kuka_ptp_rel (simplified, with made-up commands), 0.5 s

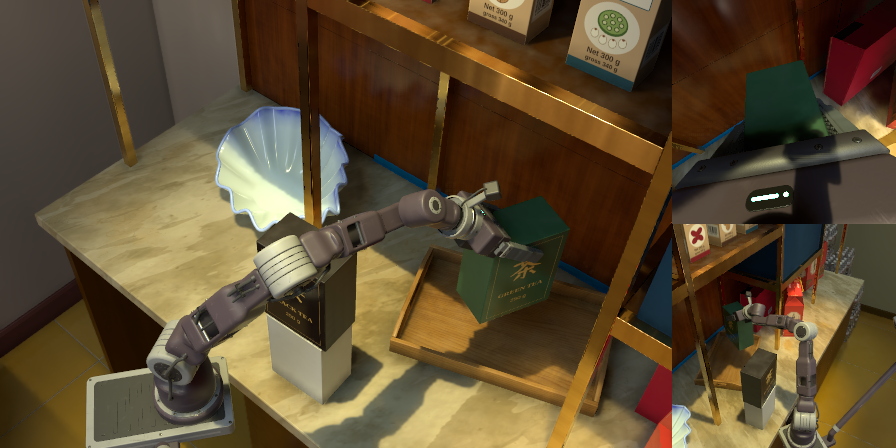R joints 29 34 58 92 -72 26 53, 727 64 1212, 78 17 -60, 21 -98 0, 90. Camera 220 -815 2263, 13 67 -73, 98 -20 0

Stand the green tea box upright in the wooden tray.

PTP_REL {A1 -3.18, A2 19.85, A3 0.97, A4 -11.87, A5 -4.29, A6 -3.85, A7 -16.19}
GRIP(83.9)
